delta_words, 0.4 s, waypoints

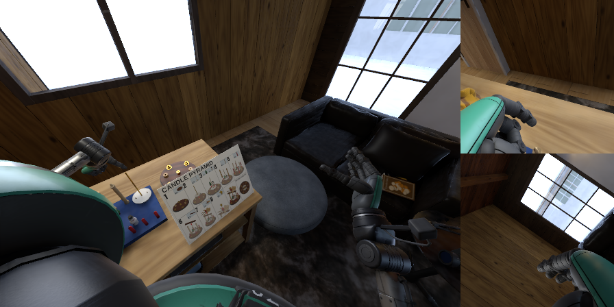R 304 302 297, -46 -16 87, 89 -10 45, 96, tips 15 -12 123, 21 106 124, 4 106 125, -13 107 122, -28 104 102. L -484 466 423, 4 92 39, 100 0 -10, 57, tips 15 3 124, 16 -96 125, 6 -44 74, -10 -40 66, -21 -39 60. Base. Head 22 43. Camera 767, 0 68 73, 100 0 0

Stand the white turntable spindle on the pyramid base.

R right 0 tipaway 0 L down 101 near 6 close 26t501482483i501520482m500500501r500500501l500500501 B500500499
